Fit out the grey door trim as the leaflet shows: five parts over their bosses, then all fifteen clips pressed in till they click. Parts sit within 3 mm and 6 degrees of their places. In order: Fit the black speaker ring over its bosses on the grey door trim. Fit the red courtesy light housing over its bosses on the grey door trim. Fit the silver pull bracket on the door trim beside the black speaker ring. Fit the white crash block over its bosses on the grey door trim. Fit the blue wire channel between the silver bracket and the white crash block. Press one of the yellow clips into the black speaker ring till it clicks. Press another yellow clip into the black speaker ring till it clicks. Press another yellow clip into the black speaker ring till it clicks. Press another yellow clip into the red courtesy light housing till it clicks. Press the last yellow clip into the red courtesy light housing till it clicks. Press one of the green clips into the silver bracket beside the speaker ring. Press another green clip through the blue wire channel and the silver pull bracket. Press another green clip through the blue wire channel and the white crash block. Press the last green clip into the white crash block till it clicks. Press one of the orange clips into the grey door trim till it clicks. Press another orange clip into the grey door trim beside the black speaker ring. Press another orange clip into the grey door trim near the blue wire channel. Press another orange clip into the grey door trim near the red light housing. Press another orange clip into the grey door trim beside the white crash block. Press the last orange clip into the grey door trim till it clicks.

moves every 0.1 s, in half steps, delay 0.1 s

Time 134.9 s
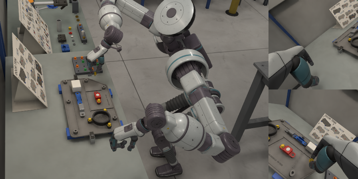C540 R472803640500600501409500459002t521541653i524571655m509555579e481740768 L520794490500600500599500514029t522476653i522407655m509446592e642798507

R525514405500508500500e472486384
R516532434498506501500
R508552464498504501500
R502552489
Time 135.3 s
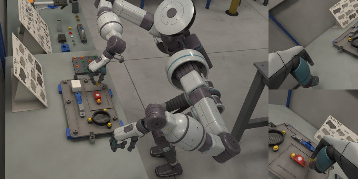C540 R476808622500600501407500464002t521541653i524571655m509555579e475738745 L521794489499600500599500514029t522476653i522407655m509446592e642797507

R502542499
R501526502
R501512502
R500502500500502500500
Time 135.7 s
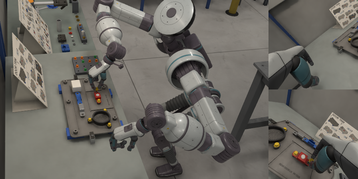C540 R476816622500600501407500464002t521541653i524571655m509555579e473744742 L520794490499600500599501514029t522476653i522407655m509446592e642798507

hold
hold
hold
R498506501e501494502
R497512502
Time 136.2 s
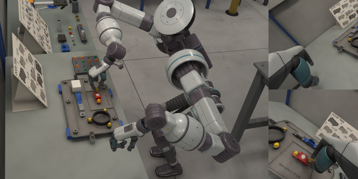C540 R476816622500600501406500465002t521541653i524571655m509555579e473744741 L520794490499600500599501514029t522476653i522407655m509446592e642798507

R498514501
R498514501
R500516500t502508498i501494498
R500518500
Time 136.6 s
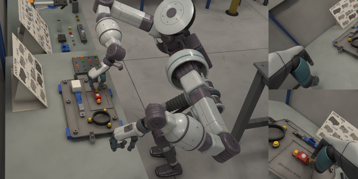C540 R476819622500600501406500465002t521541653i524571655m509555579e473744741 L520794490499600500599501514029t522476653i522407655m509446592e642798507

R500518500
R500514500
R500508500
R500504500
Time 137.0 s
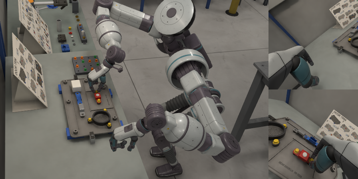C540 R476822622500600501406500465002t522541653i524571655m509555579e472747741 L520794490499600500599501514029t522476653i522407655m509446592e642798507

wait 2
R500506500t502513496i502488496m500500502
R500512500t503520493i503480493
R500522500t503523492i504478492m500500501
R500530500m500500499
